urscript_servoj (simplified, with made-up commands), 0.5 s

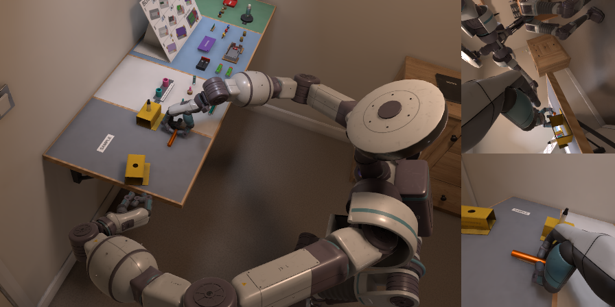R joints 87 46 -54 105 53 -66 55, 806 -133 1, -2 34 -94, 100 3 -1, 0, tips 24 44 132, 28 72 134, 9 54 85. L joints 130 51 -123 74 3 82 -11, 778 228 71, 36 -89 -29, 92 39 -3, 7, tips 21 -39 153, 24 -78 154, 9 -54 93. Torso joints 358. Base. Camera 402 851 1222, 11 -63 -77, -93 -34 15
right: servoj([1.5122, 0.8024, -0.9411, 1.8328, 0.9243, -1.1490, 0.9619])
right: rq_move(255)
right: set_thumb([0.024, 0.044, 0.132])
right: set_index([0.028, 0.072, 0.134])
right: set_middle([0.009, 0.054, 0.085])
left: servoj([2.2731, 0.8855, -2.1423, 1.2926, 0.0487, 1.4309, -0.1981])
left: rq_move(240)
left: set_thumb([0.021, -0.039, 0.153])
left: set_index([0.024, -0.078, 0.154])
left: set_middle([0.009, -0.054, 0.093])
set_torso([0.358])
set_base([0.000, 0.000, 0.0000])

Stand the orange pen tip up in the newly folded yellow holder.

right: servoj([1.5312, 0.8077, -0.9524, 1.8380, 0.9321, -1.1493, 0.9650])
right: set_thumb([0.025, 0.048, 0.131])
right: set_index([0.028, 0.067, 0.133])
right: set_middle([0.009, 0.055, 0.079])
left: servoj([2.2739, 0.8861, -2.1421, 1.2934, 0.0485, 1.4308, -0.1978])
left: rq_move(239)
left: set_thumb([0.022, -0.039, 0.153])
set_base([0.000, 0.000, 0.0002])
